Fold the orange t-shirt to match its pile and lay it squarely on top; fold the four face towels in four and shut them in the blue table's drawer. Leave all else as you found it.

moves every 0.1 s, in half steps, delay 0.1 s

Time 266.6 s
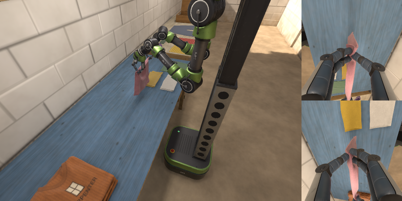C542 R499644549484599506591517462000t500486645i512503647m488502647e602629536 L478644497484598507409483538000t500509645i512492647m488493647e560629435

B498507500
hold
hold
hold
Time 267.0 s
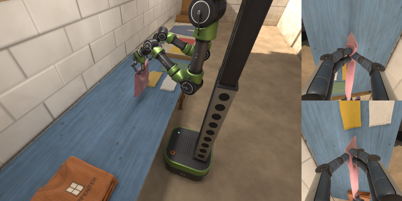C542 R498644548484599506591517462000t500486645i512503647m488502647e601629535 L477644496484599507409483538000t500509645i512492647m488493647e560629433

hold
hold
hold
hold
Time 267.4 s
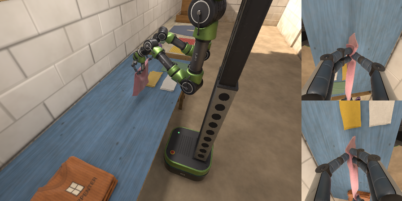C542 R498644547484599506591517462000t500486645i512503647m488502647e601629535 L477644496484599507409483538000t500509645i512492647m488493647e560629433

hold
R479508505 L477508504
R456512509502500502500 L454514507502500502500
R437516512 L436518510
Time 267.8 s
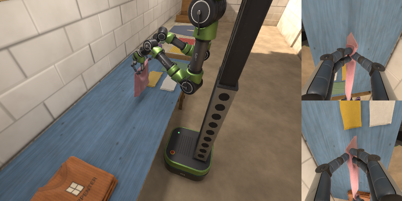C542 R495645548484598506591517462000t500486645i512503647m488502647e599629535 L474645496484598507409482538000t500509645i512492647m488493647e558629435

R431520513502500502500 L430518509501500504500
R431518513501500504500 L429518511
R433518514 L432518510501500504500
R435516514501500504500 L434518510
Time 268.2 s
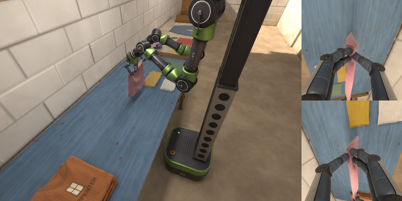C542 R483648551482598507591519463000t500486645i512503647m488502647e589628535 L462648498482598507409481538000t500509645i512492647m488493647e552628439

R441518513501500504500 L438520508501500504500
R465526507503500505500 L461526504501500504500
R490534500503500505500 L488534498501500504500
R513538494503500505500 L511538494503500505500
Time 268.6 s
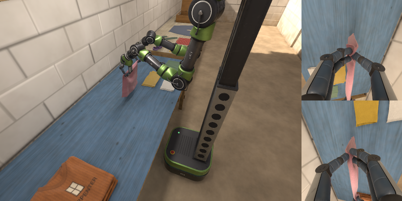C542 R475652552481598508590521463000t500486645i512503647m488502647e584627536 L453652500481598508410479538000t500509645i512493647m488493647e548628441

R522538491501500506500 L522538491503500507500
R522538491501500506500 L522540491
R519542493501500504500 L520540491501500504500
R517542493501500504500 L517542493501500504500
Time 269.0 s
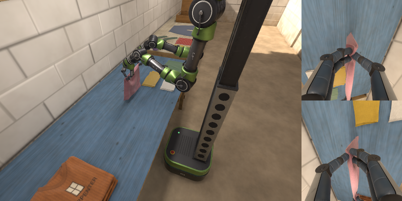C542 R478659551478597509590524463000t500486645i512503647m488502647e590628535 L457659498478597509410476537000t500509645i512493647m488493647e553629438

R521542493501500504500 L520542491501500504500
R528540488501500504500 L528542488501500506500
R539540486503500507500 L537540484503500507500
R543542482 L543540482503500507500
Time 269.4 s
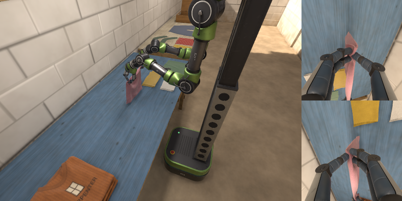C542 R482666549475596510589527463000t500486645i512503647m488502647e597629535 L461666497475596510411473537000t500509645i512493647m488494647e559629434

R547542483503500507500 L546540481
R546542481 L546542481501500504500
R545542483501500506500 L544542481501500504500
R543542482501500506500 L543542482503500507500
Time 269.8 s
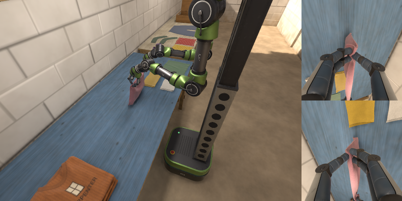C542 R490673546472595512588530464000t500486645i512503647m488502647e607629535 L468673494473595512412470537000t500509645i512493647m488494647e567629428

R545542483503500507500 L545542483503500507500
R546542481 L546542481503500507500
R543540482501500504500 L543540482
R528528488 L530530487501500504500
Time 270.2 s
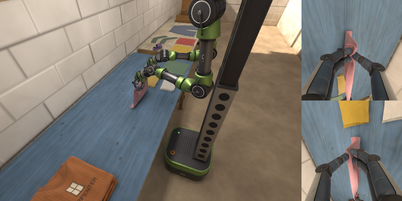C542 R497680543469594513587533464000t500486645i512503647m488502647e616628535 L476680491469594513413467536000t500509645i512493647m488494647e574628421

R515516494
hold
hold
hold
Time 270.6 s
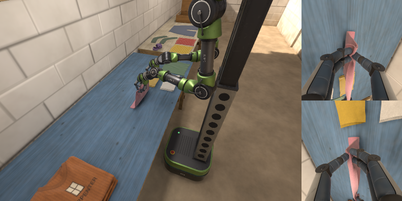C542 R499682542469594513587534464000t500486645i512503647m488502647e618628536 L477682490468594513413465536000t500509645i512493647m488494647e575627420

hold
hold
R504502501502500502500 L502502498
R513514496 L513514494
R526528490501500504500 L526528488501500504500
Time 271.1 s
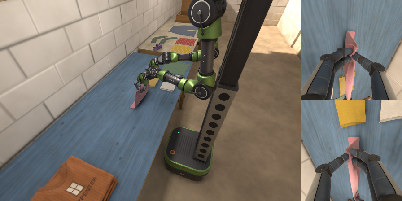C542 R499682542468594513587535464000t500486645i512503647m488502647e618628536 L477682490468594513413465536000t500509645i512493647m488494647e575627419

R537538486503500507500 L537538486
R541540484503500507500 L541540484503500507500
R541542484503500507500 L541540484503500507500
R539540484501500506500 L539542482503500507500
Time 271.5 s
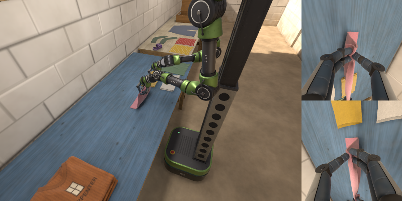C542 R505687540465593515586538465000t500486645i512503646m488502647e624627538 L483687487466593514414463536000t500509645i512493647m488494647e579626414

R539542484501500506500 L539542484503500507500
R539542484503500507500 L539542484503500507500
R539542484503500507500 L539542484503500507500
R541542484503500507500 L539542484503500507500
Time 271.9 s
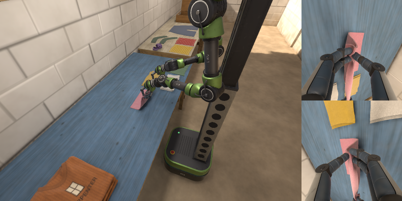C542 R511694537462591516584542465000t500486645i512503646m488502647e628625541 L490694485462591516416459535000t500509645i512493647m488494647e582624409

R541542484501500506500 L539542484503500507500
R539540486501500506500 L539540484503500507500
R539542486503500507500 L539542484
R539540484 L539542484501500506500
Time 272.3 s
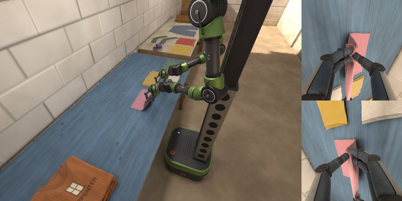C542 R518701535458589517582545466000t500486645i512503646m488502647e631624544 L496701482458589517418455534000t500509645i512493647m488494646e582622404

R537540484503500505500 L537538484503500507500
R535536485501500504500 L535536485503500507500
R534536487501500506500 L533534485503500505500
R534534487501500506500 L533534485501500504500
